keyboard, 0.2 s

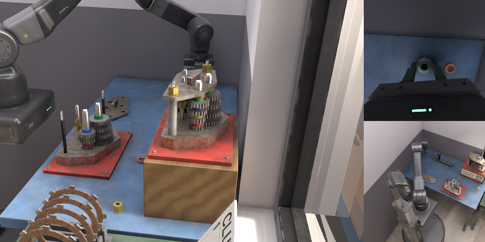R 76 542 1451, 0 98 20, 100 0 2, 42. Base. Camera 566, 1 44 90, 100 -3 0

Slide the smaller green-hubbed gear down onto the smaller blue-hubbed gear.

> w1 x40
